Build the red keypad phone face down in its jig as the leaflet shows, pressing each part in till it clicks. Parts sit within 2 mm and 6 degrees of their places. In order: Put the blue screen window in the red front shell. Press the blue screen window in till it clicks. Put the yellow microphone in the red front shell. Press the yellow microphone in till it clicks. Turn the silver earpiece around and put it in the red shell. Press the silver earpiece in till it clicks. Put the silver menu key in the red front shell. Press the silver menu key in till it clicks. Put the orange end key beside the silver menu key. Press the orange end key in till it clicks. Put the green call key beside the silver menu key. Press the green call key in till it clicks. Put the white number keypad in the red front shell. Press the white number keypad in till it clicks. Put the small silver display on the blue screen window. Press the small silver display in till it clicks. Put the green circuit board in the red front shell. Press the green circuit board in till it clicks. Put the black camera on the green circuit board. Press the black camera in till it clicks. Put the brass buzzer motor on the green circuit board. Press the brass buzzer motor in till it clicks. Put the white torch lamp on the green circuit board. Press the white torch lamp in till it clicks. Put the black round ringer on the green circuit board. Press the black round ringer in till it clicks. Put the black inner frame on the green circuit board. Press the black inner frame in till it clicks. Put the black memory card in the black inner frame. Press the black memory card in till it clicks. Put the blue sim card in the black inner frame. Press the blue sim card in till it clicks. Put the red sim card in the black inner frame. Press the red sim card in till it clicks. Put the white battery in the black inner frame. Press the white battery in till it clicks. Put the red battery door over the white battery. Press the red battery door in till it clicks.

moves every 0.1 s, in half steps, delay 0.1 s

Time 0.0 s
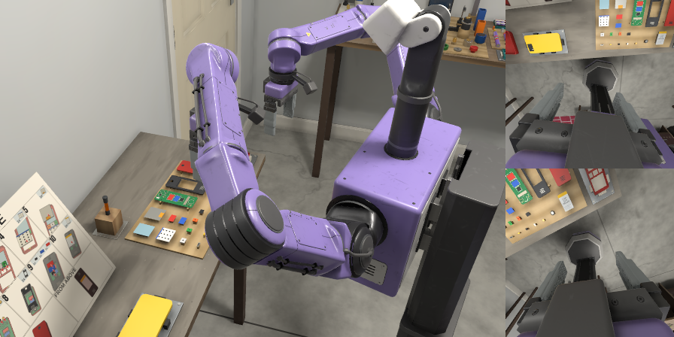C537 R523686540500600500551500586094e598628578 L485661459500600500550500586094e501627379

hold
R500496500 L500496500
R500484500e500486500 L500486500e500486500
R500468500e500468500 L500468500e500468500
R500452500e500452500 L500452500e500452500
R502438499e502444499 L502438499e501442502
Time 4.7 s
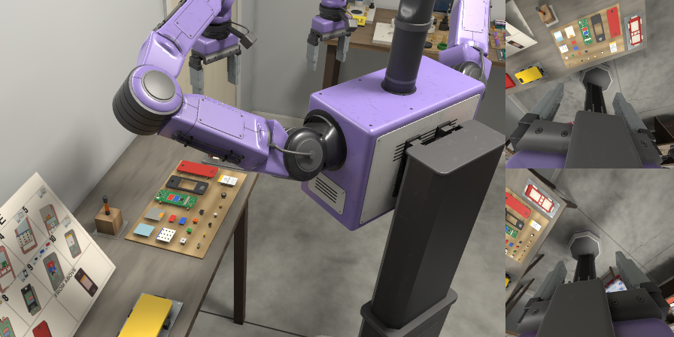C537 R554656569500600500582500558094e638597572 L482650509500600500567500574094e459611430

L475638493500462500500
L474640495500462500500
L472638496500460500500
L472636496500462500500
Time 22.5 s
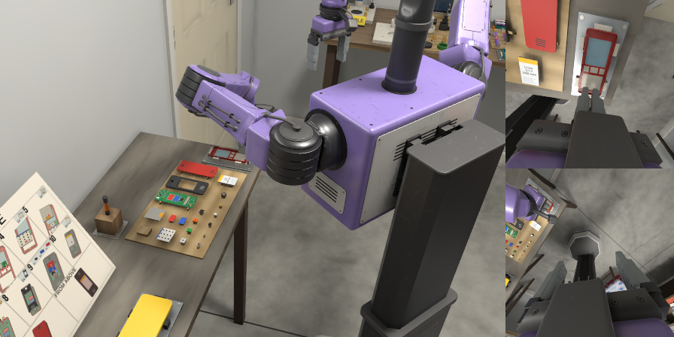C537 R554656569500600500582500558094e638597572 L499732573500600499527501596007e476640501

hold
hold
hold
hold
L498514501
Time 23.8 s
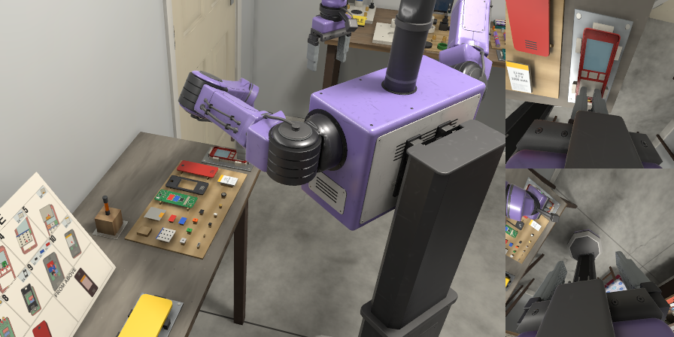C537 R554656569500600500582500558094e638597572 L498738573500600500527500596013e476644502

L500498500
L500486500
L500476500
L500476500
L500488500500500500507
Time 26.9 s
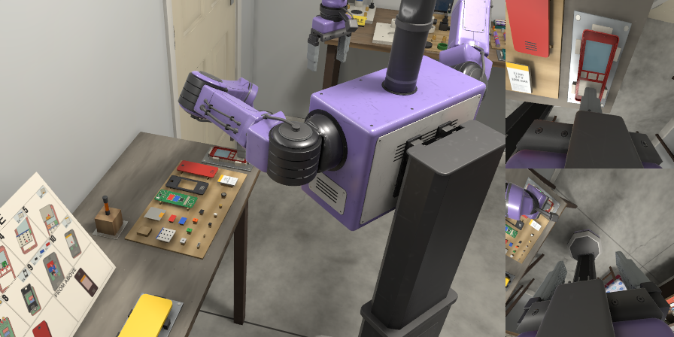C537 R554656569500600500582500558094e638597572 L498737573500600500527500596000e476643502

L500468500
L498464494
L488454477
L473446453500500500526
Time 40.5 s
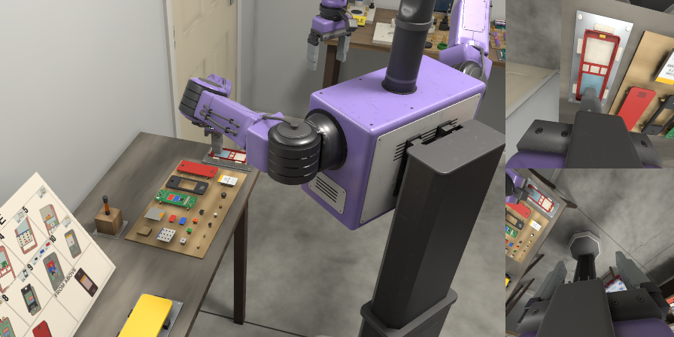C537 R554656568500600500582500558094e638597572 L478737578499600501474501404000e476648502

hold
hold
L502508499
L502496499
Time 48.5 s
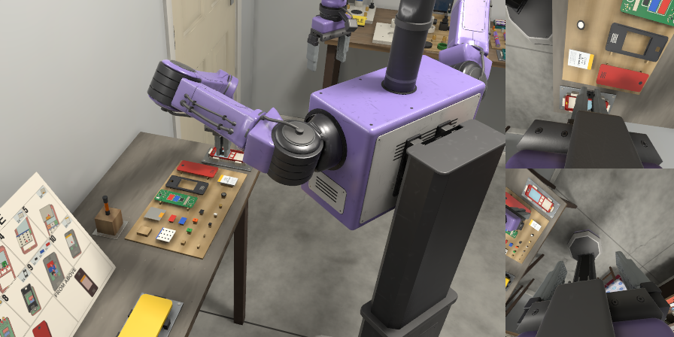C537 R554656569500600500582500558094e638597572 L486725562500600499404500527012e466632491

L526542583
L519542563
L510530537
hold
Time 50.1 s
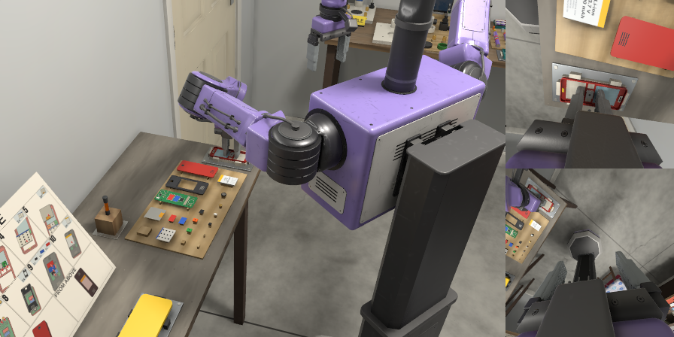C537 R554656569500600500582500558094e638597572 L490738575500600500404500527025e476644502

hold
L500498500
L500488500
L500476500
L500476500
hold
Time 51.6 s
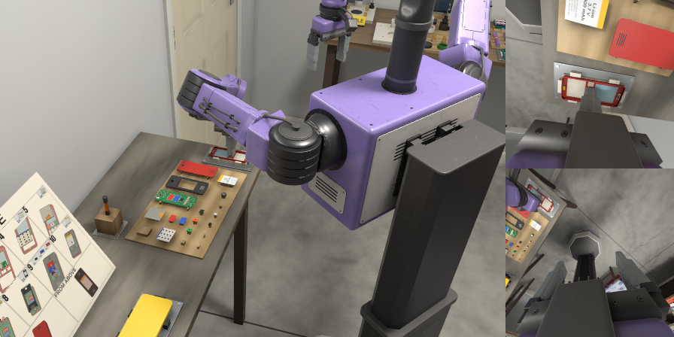C537 R554656569500600500582500558094e638597572 L490736575500600500404500527000e476643501

L500524500
L500520500
hold
hold
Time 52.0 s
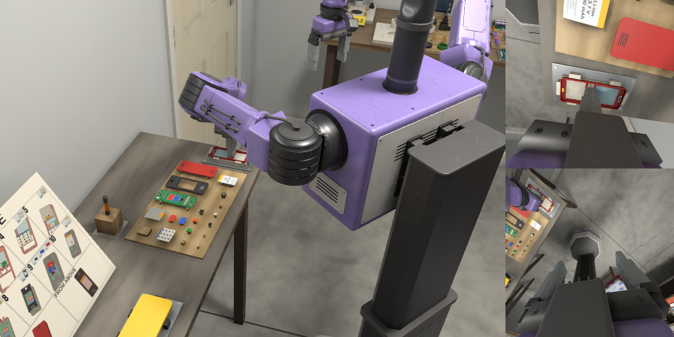C537 R554656568500600500582500558094e638597572 L490737575500600501404499526000e476644502

hold
L500508500
L500496500
L500486500
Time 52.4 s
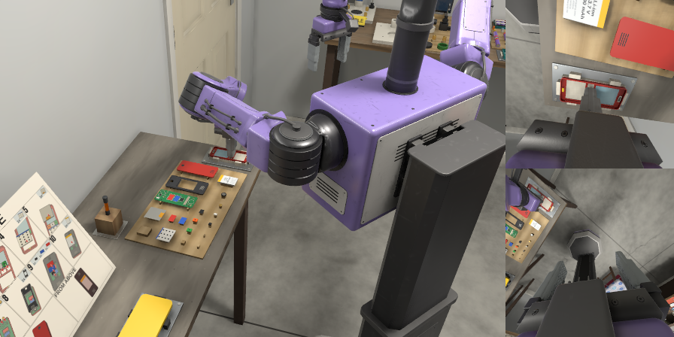C537 R554656568500600500582500558094e638597572 L490737575500600501404499526000e476644502

L500476500
L499466498
L500464493
L492460469
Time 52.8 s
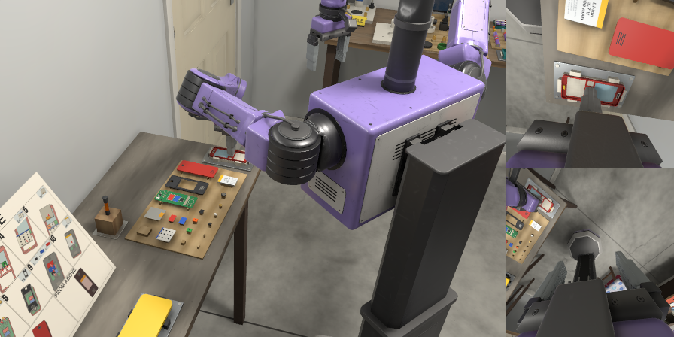C537 R554656569500600500582500558094e638597572 L489733575500600500404500527000e475641501

L482462439500500500526
L469466404
L464472383
L462480371499502498500
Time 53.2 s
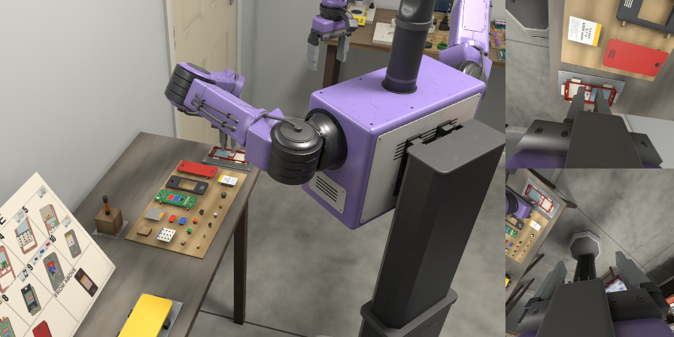C537 R554656569500600500582500558094e638597572 L487728567499600501404499527026e469635494

L462484367
L463490368
L462492367497502500500
L460494368498504501500
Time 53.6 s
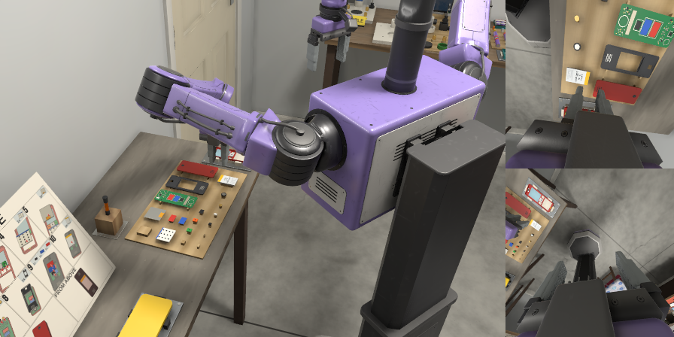C537 R554656569500600500582500558094e638597572 L481725545500600501404500527026e458629475

L462496367
L463500368
L465504372497502500500
L469518384
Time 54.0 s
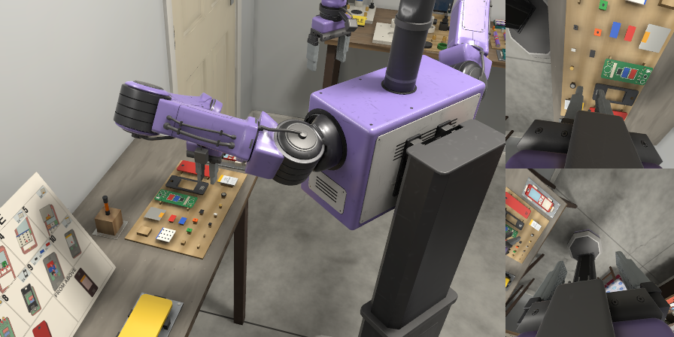C537 R554656569500600500582500558094e638597572 L473724520500600501404499529026e452626448

L474532400
L482548429
L488552457
L496540481
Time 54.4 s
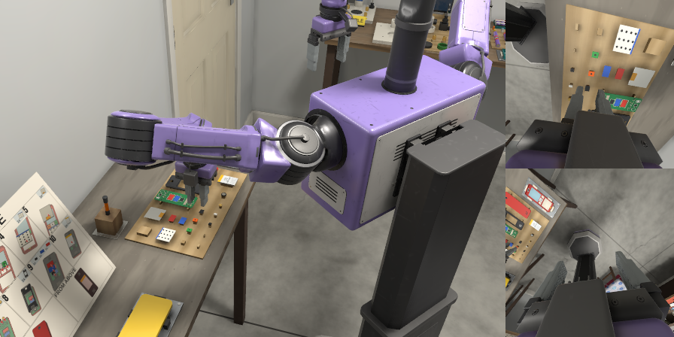C537 R554656568500600500582500558094e638597572 L469729505500600500405500530026e452631435

L498522494500500500500
hold
hold
hold
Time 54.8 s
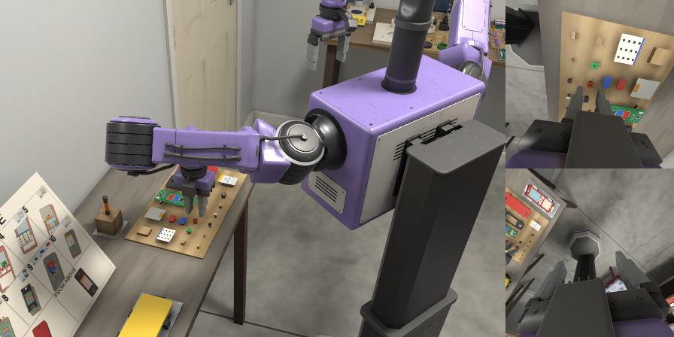C537 R554656569500600500582500558094e638597572 L469733503500600500405500530026e451632435

L499508498500500500496
L500518500
L500526500
L500528500
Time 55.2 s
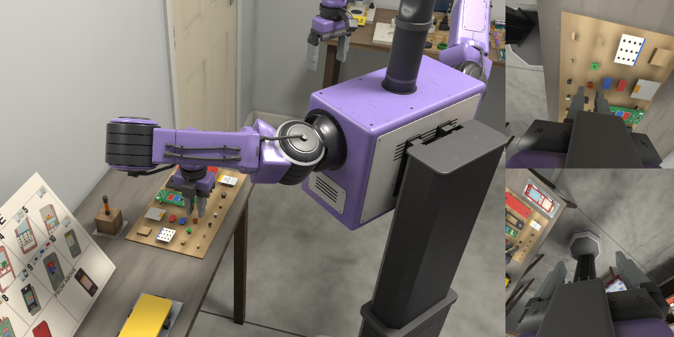C537 R554656569500600500582500558094e638597572 L469734503500600500405500530022e451632436

L500520500
hold
hold
L500500500500498500497
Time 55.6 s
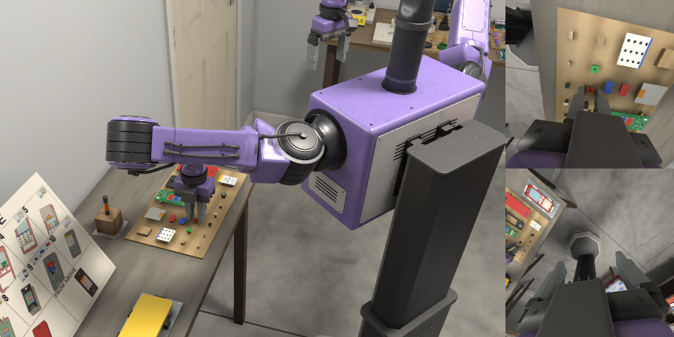C537 R554656569500600500582500558094e638597572 L469738503500600500405500530022e451633438

hold
L500500500500500500497
hold
L500500500500500500497
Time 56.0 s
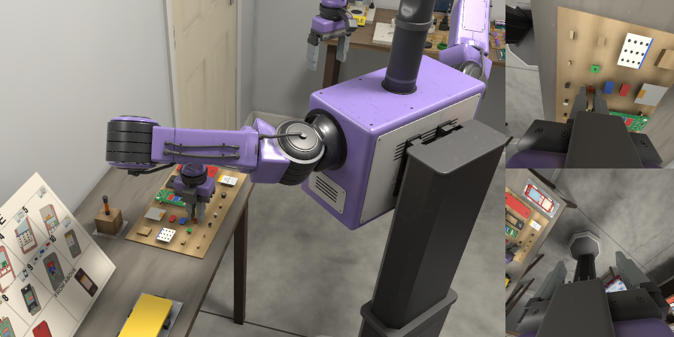C537 R554656569500600500582500558094e638597572 L469738503500600500404500530016e451633438

hold
L500498500500500500497
hold
L500500500500500500497
hold
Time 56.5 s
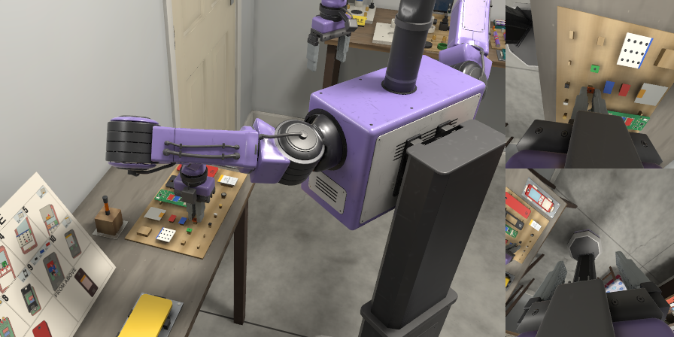C537 R554656569500600500582500558094e638597572 L469738503500600500404500529012e451633438

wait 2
L500484500
L501468502
L505446521
L512434543
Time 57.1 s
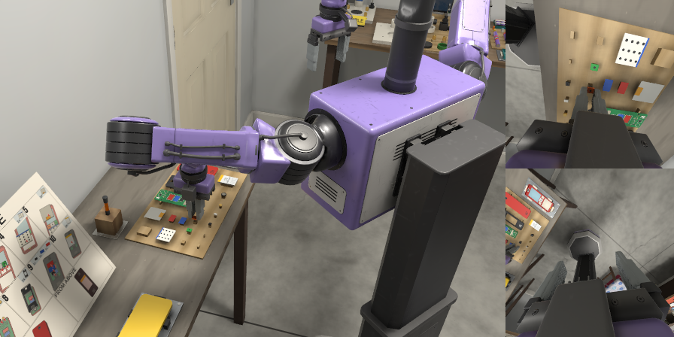C537 R554656569500600500582500558094e638597572 L469734504500600500404500529012e451632436

L520436577
L529446603
L536462620500498500500
L539470628500498500500
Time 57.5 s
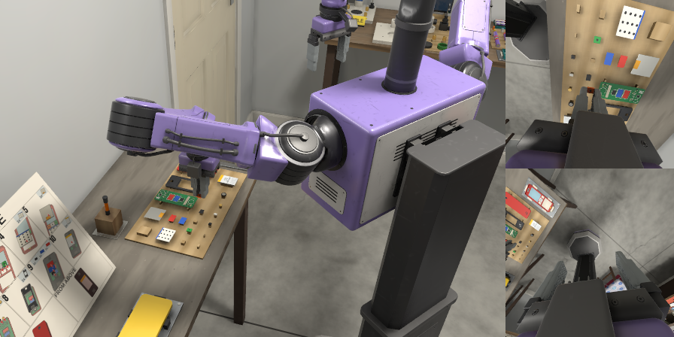C537 R554656568500600500582500558094e638597572 L472725516500600500404500529012e451627445

L540482629
L542492628500498500500
L542504628
L539512628502496499500
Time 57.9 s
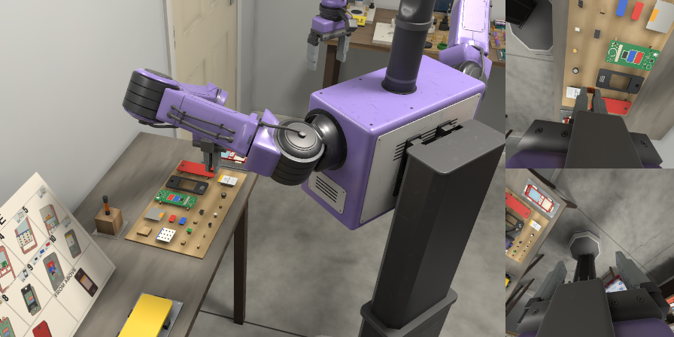C537 R554656569500600500582500558094e638597572 L480722540500600499404500528012e457626472

L538520629
L534524624
L531530614
L528534599
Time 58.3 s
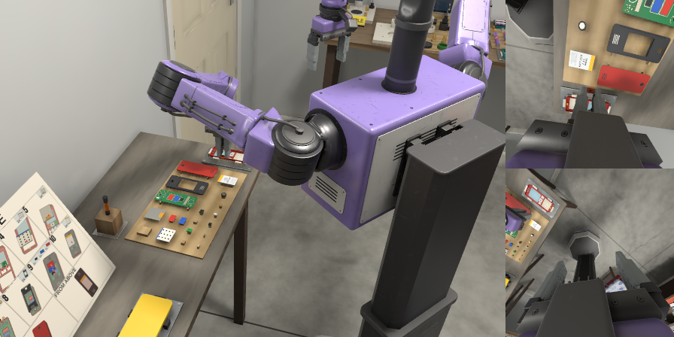C537 R554656569500600500582500558094e638597572 L486726562500600499404501527012e466632490

L522540578
L514540557
L506530532
L499516516
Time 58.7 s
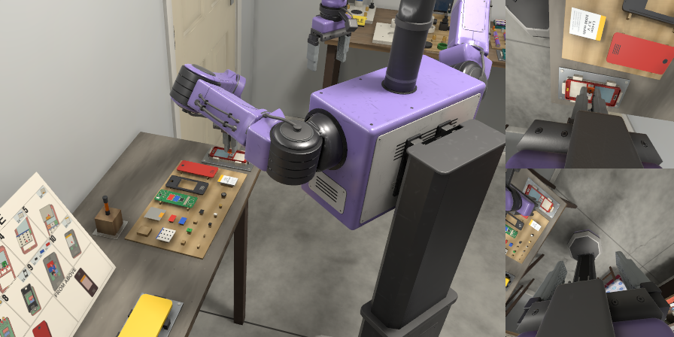C537 R554656569500600500582500558094e638597572 L490732573501600499404501527012e474640499

L498506504
hold
hold
L497514500
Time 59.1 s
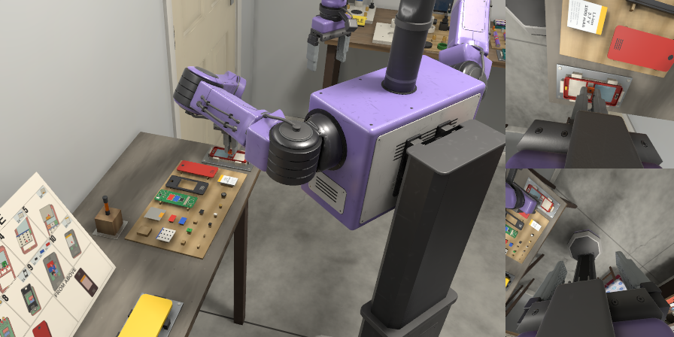C537 R554656569500600500582500558094e638597572 L489733573500600500404500527012e474640500

L497526500
L497532500
L500524500
L500514500
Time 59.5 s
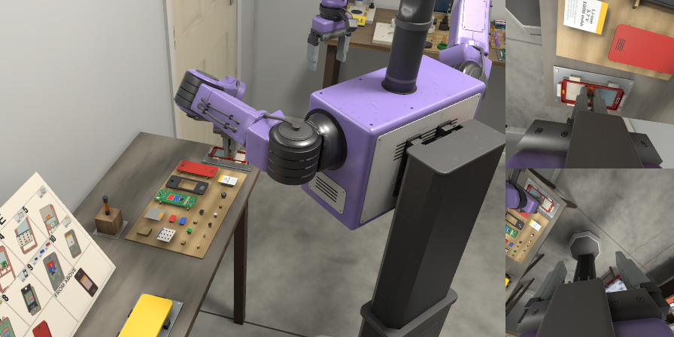C537 R554656569500600500582500558094e638597572 L489737573500600500404500527012e475643500

L502506499501498502505
hold
hold
hold
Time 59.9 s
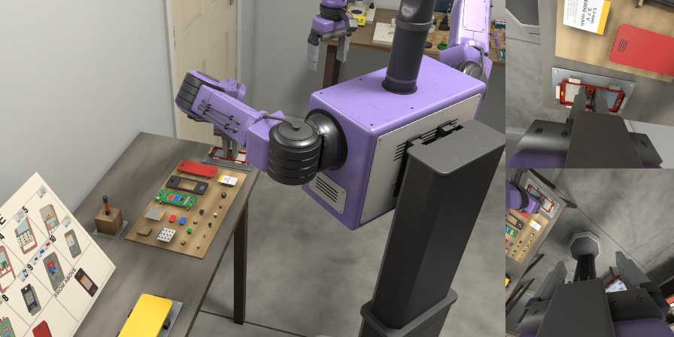C537 R554656569500600500582500558094e638597572 L489738573500600500403500526017e475643500

L498498501
L500488500
L500478500
L500478500
L500486500500500500508
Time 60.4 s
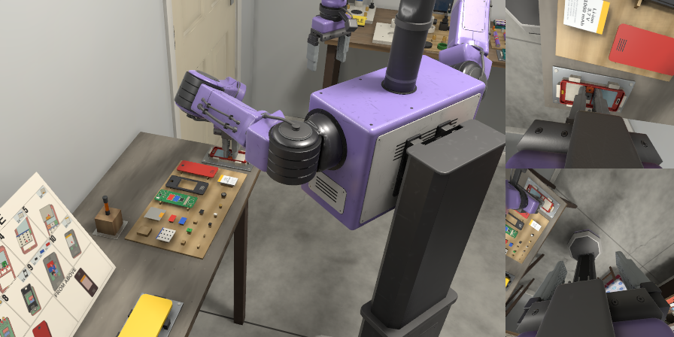C537 R554656569500600500582500558094e638597572 L489736573500600500403499526017e474641500

hold
hold
hold
L500502500499500498475
L500502503
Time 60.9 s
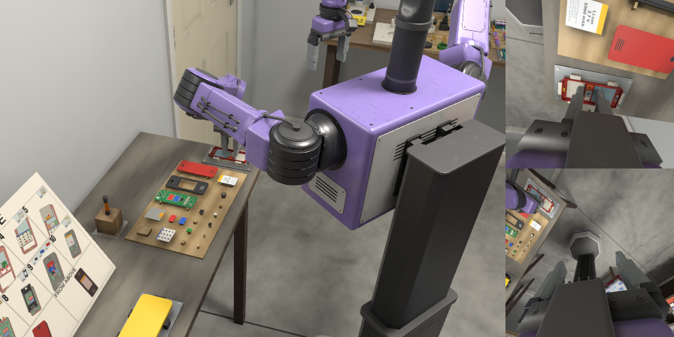C537 R554656569500600500582500558094e638597572 L489734573500600500403499526025e474641500

L501504502
L501506502
L500510500
L500516500
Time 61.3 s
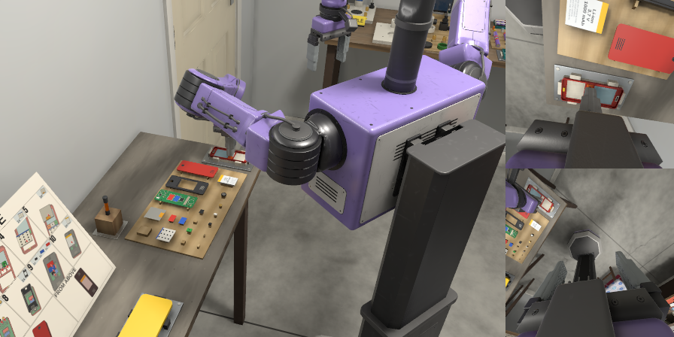C537 R554656569500600500582500558094e638597572 L489735574500600500403500526000e475642500

L500520500
L500524500
L500520500
L500520500500502500500
